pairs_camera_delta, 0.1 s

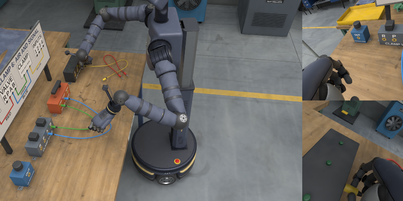R -473 -234 2090, -19 66 72, 16 -70 69, 2, tips 18 34 106, 20 57 108, 6 45 62, -10 43 56, -22 42 50. L -258 131 1477, -16 55 82, 77 -45 45, 14, tips 17 -26 106, 17 -68 108, 6 -44 74, -10 -40 66, -22 -39 59. Base. Camera 1366, 0 -70 -72

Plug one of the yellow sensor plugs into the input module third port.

R: position x=-6 y=-1 z=+1 rotation rx=+0.1 ry=-0.3 rz=+0.3 grip=-2 thumb thumb_x=+2 thumb_y=+7 thumb_z=-3 index index_x=+1 index_y=-9 index_z=-4 middle middle_x=+0 middle_y=-1 middle_z=+1 ring ring_x=+0 ring_y=+0 ring_z=+0 little little_x=+1 little_y=+0 little_z=+1 | L: position x=+1 y=+0 z=+0 grip=+1 thumb thumb_x=-1 thumb_y=+0 thumb_z=+0 index index_x=+0 index_y=-1 index_z=+0 middle middle_x=+0 middle_y=+0 middle_z=+0 ring ring_x=+0 ring_y=+0 ring_z=+0 little little_x=+0 little_y=+0 little_z=+0 | base forward=+0 left=+0 turn_left=+0.0
